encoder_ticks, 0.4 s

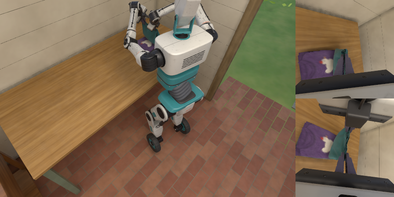R joints 114 15 -106 104 75 -99 62, 523 -123 225, 53 -41 -74, 20 -78 59, 6. L joints 73 -6 -37 58 50 -85 -119, 643 -97 224, 33 -51 -80, 20 -79 59, 5. Torso joints 339. Base. Camera -606 686 1053, 50 -34 -79, -54 -84 2
3342,2222,841,3230,2897,921,2753,6,2879,1984,1626,2711,2617,1085,694,5,339,0,0,2048

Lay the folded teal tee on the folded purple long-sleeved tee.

3313,2174,843,3210,2892,921,2791,7,2831,2031,1626,2785,2620,1068,699,0,339,0,0,2048
